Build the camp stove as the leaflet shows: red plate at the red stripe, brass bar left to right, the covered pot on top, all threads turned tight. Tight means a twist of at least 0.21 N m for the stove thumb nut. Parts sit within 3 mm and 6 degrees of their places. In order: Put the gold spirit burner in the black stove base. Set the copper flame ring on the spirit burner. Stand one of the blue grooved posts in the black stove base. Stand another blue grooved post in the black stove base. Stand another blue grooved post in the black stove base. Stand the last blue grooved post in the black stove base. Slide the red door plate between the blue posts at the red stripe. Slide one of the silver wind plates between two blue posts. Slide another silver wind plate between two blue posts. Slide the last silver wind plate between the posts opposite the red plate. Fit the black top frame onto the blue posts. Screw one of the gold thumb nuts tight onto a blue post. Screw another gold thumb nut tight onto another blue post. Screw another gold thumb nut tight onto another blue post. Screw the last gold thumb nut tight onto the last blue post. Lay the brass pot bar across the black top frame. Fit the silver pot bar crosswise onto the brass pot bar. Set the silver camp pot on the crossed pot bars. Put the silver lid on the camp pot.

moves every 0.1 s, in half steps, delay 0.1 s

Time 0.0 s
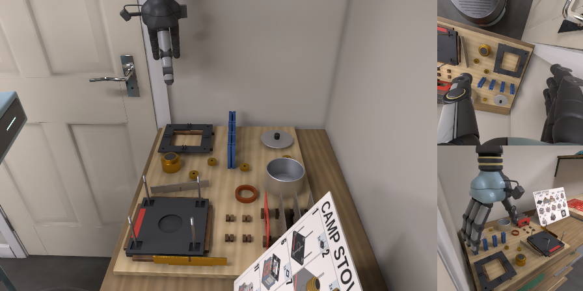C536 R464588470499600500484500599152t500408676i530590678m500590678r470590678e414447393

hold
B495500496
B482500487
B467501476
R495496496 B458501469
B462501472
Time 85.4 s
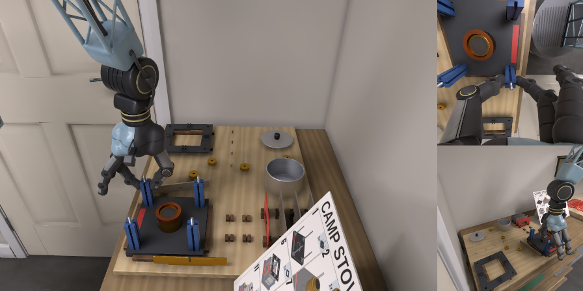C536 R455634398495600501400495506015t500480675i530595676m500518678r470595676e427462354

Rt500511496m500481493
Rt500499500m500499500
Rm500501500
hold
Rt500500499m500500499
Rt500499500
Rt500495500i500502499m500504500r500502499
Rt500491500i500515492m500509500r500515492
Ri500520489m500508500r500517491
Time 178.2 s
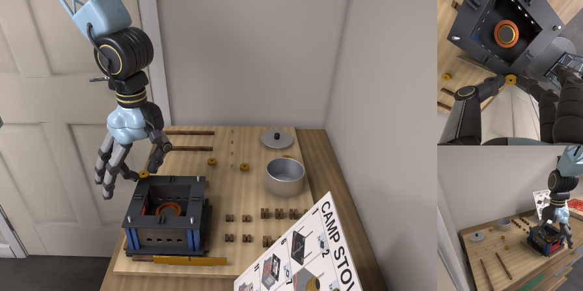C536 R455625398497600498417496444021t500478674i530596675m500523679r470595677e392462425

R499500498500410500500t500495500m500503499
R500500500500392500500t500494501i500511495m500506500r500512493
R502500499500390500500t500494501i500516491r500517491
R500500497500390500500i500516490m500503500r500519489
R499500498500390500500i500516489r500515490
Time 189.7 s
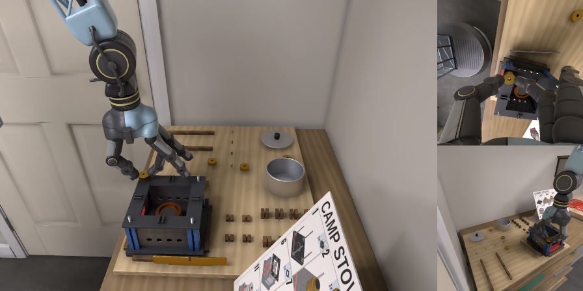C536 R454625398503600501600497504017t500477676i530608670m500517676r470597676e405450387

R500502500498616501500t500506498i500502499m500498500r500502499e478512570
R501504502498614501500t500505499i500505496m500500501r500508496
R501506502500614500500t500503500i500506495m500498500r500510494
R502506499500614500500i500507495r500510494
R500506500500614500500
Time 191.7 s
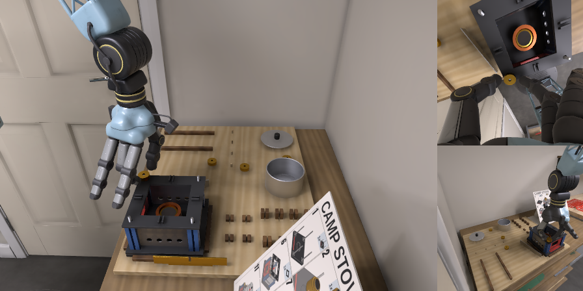C536 R455624398498600497464496407035t500471676i530621660m500529679r470622659e394459420

R500500497500390500500
R500500497500388500500
R500500500500388500500
R500500500500386500500i500503497
R499500498500386500500
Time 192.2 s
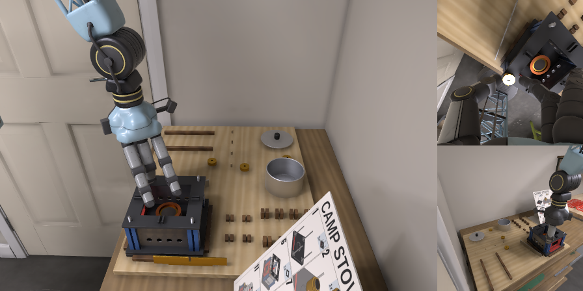C536 R455625398501600497559497419035t500470676i530620661m500529679r470623658e398453405

R499500498500386500500
R500500500501386502500i500503497
R500500500501386502500
R500500500500386500500i500503497
R499500498500386500500i500506494
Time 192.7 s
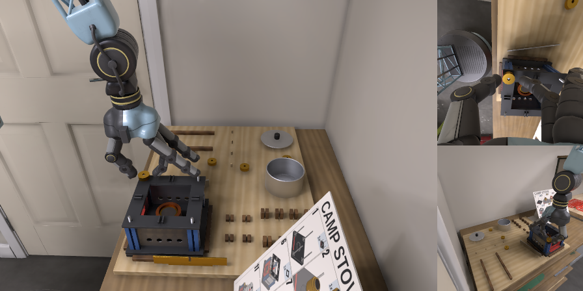C536 R455625398503600500600497509035t500470676i530618663m500529679r470623658e403450390

R500500500501386502500
R502500499501386502500
R499500498501386502500
R497500500500386500500
R500500500500386500500e521506451
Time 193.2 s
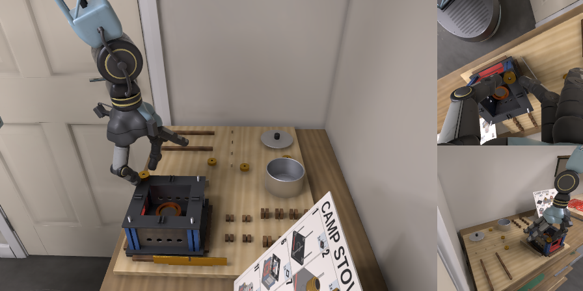C536 R455624398501600503553497585035t500470676i530619662m500529679r470623658e409450375

R500502500500386500500
R500502500501386502500
R500500500501386502500
R500500500501386502500
R500500500500386500500
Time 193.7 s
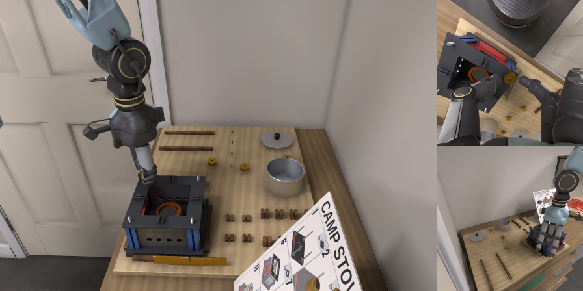C536 R455624398497600503445496584035t500470676i530619662m500529679r470623658e415453362

R500502500500386500500t500501500m500498499e520514457
R500502500500386500500t500504500m500494499
R500504500501390502500
R499504498501424502500t500504500m500495500
R499502498502466499500t500504500m500496500
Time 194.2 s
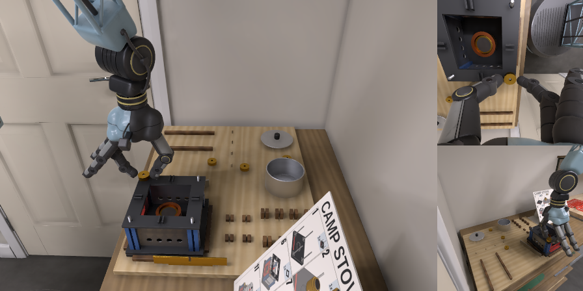C536 R455625398496600500400496500027t500473676i530619662m500524678r470623658e420457350

Rt500504500m500496500
R498500501500502500500t500504500m500501500
Rt500502499m500497499r500501499
R500500500t500506498i500503498m500490497r500498502
R498500501500504500500t500509497i500498501m500483494r500494505
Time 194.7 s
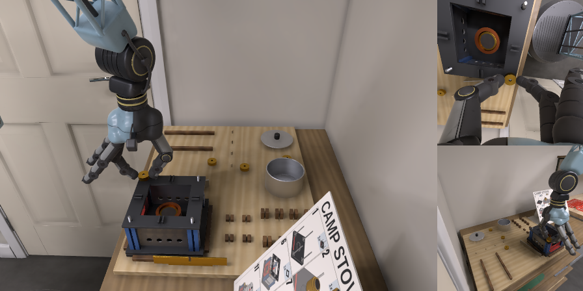C536 R455625398496600500400496493023t500476676i530619662m500522678r470623658e421458348

R500500500500536500500i500494504r500491507
R500500500500578500500t500511496i500492506r500491507
R500500500500606500500i500492505m500485495r500494504
R500500500500612500500i500492505r500497502
R500498500500612500500i500492505
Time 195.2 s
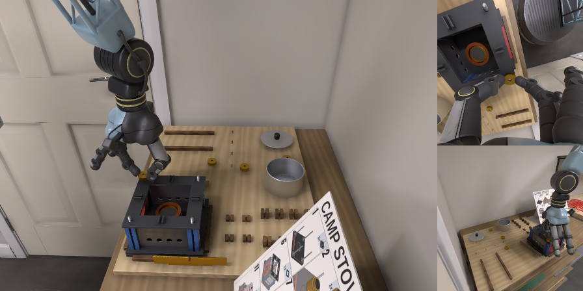C536 R454625398496600502412496547019t500477675i530610668m500520678r470608671e419456354

R500498500500612500500t500510497i500492505
R501498502500612500500i500492505m500484494
R503500500500612500500i500493504r500502498
R503500500500612500500
R500500500500612500500
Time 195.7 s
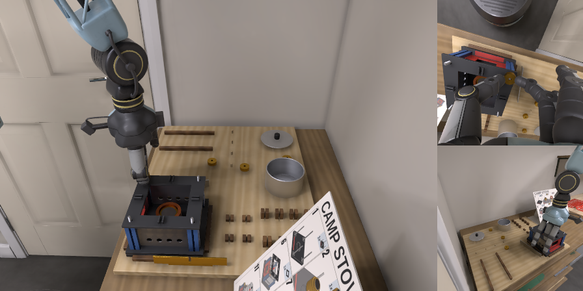C536 R454625398499600504493496600019t500477676i530599675m500520677r470604673e413452365

R500500500498612501500
R503500500498612501500
R503498500500610500500
R503498500500610500500
R500500500500612500500t500509497m500491497e477500565
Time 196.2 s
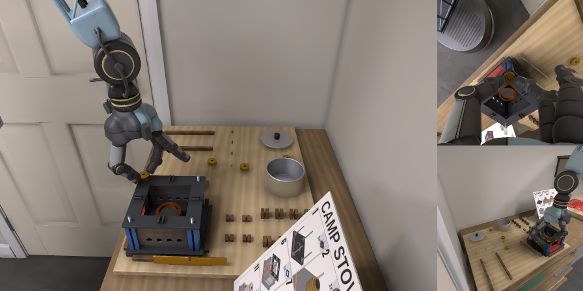C536 R454625398502600503574497568018t500477676i530598675m500518677r470602674e408450378

R500504500500610500500t500505498i500501499m500499500r500506497
R500504503497576500500t500501500m500501501r500503498
R501504502498532501500t500499501i500501500m500502501r500499500
R501504502500504500500t500498500i500500501r500496503
R500502500500496500500t500498500i500499501m500503500r500495503
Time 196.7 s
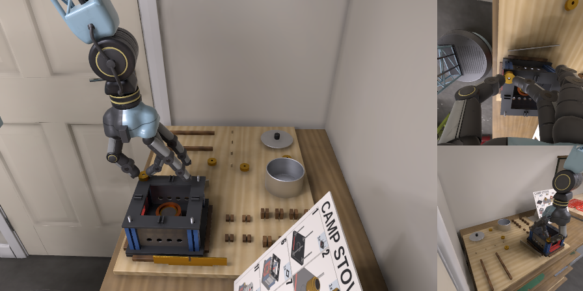C536 R455624398502600500600498500014t500477676i530599675m500515676r470603673e403450390

R500502500500480500500t500498500
R501504502500460500500t500496501i500504497m500505501r500503498
R502502499500464500500t500492500i500510494m500508501r500510494
R499500498500482500500t500492500i500514491m500509501r500515490
R498500501i500516489m500507501r500517488
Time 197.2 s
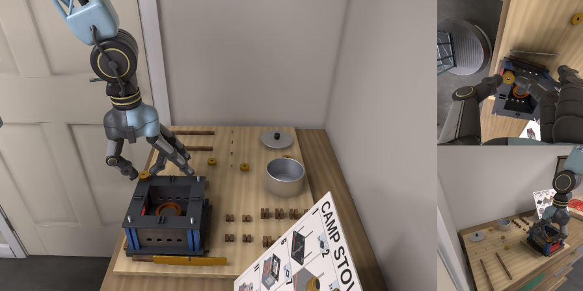C536 R455624398503600501598497519024t500473676i530602673m500520676r470604673e404450387

Rt500499500i500515489m500504501r500513489
Rt500501500i500512491r500509492
Ri500508494r500505496
Rr500508493
Rt500501500
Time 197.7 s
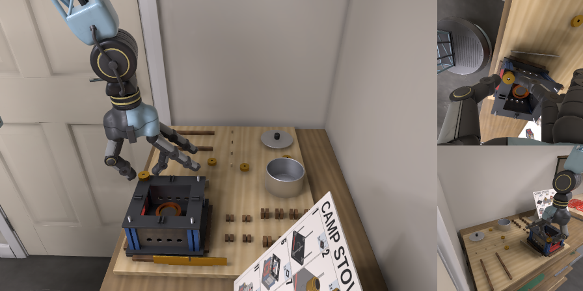C536 R455624398503600501598497521035t500469676i530624658m500527678r470619662e404450387

R500500500500502500500m500501500r500504496
R497502500499528498500
R496504501500558497500
R494504502499554496500i500501499r500503497
R497504500501526494500r500503497
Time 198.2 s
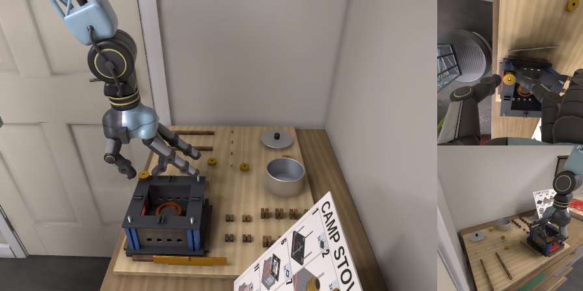C536 R454625399504600500600496495035t500470676i530624658m500528678r470621660e403450390

R499504498499506496500
R499504498499500496500t500501500i500501499
Rt500504500m500496500
Rt500505500
Rm500496500
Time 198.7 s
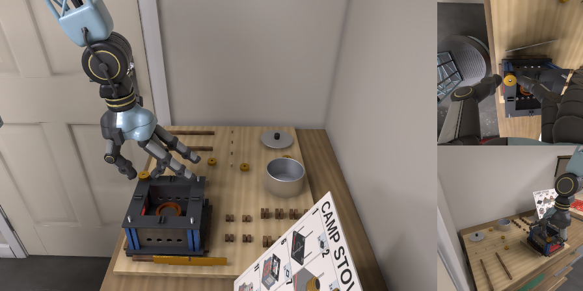C536 R454626399507600499599493489031t500472676i530623659m500526678r470621661e402451393

Rt500505500m500496500
Rt500505500m500496500
Rt500499500m500500501
Rt500508497i500500499m500488496r500503498
R500502500t500518493i500497502m500472488r500499500
Rt500528487i500494505m500460478r500495504
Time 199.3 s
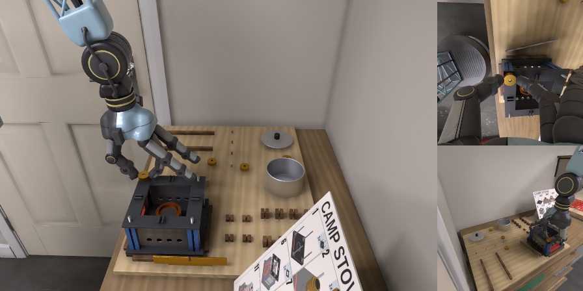C536 R454626399507600499599493490022t500476676i530621660m500522678r470622660e402451393

R500500500500512500500i500494505r500492506
R500500500500526500500t500527488i500495504m500461480r500492506
R500500500500534500500i500496503r500492506
R500500500500536500500i500496503r500492505
R500500500500536500500r500492505
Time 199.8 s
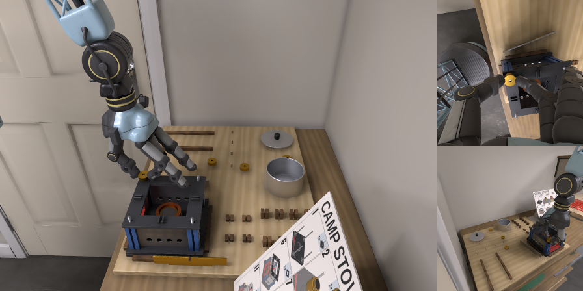C536 R454626399507600498597493475019t500477675i530612668m500520677r470612667e401451396

R500500500500536500500i500498501r500492505
R500500500500536500500r500492504
R500500500500534500500
R500500500500534500500i500496502r500496502
R500498500500536500500i500495503r500495502
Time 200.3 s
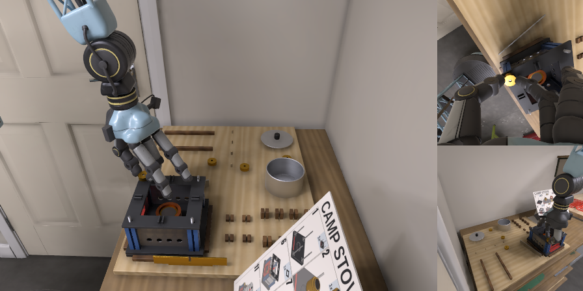C536 R454626399506600496582492444019t500477675i530608670m500520677r470599674e399452402

R500498500500536500500i500495503
R500500500501536502500i500495503
R500500500501536502500
R500500500500536500500
R500500500500536500500
